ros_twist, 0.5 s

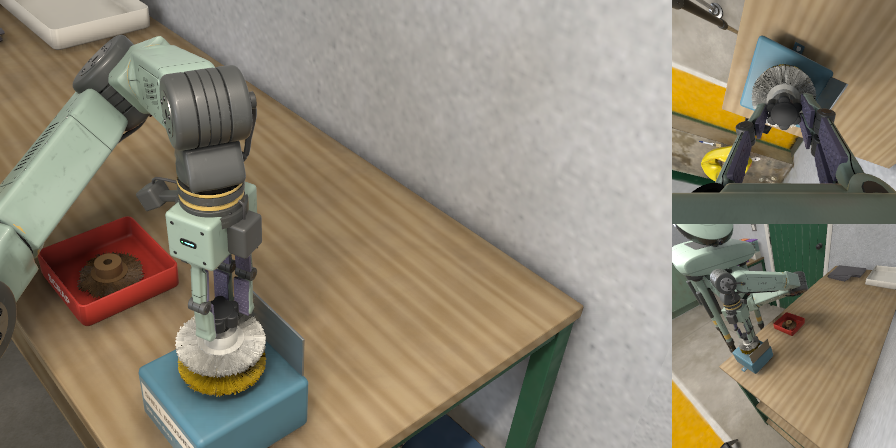R 495 -116 1022, 0 0 -100, 80 60 0, 41. Base. Camera 312 -716 1610, 37 70 -60, 90 -44 4

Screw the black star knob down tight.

twist: {linear: {x: 0.000, y: 0.000, z: 0.000}, angular: {x: 0.00, y: 0.00, z: 0.41}}
gripper: {position: 0.054}
cmd_vel: {linear: {x: 0.000, y: 0.000}, angular: {z: 0.000}}
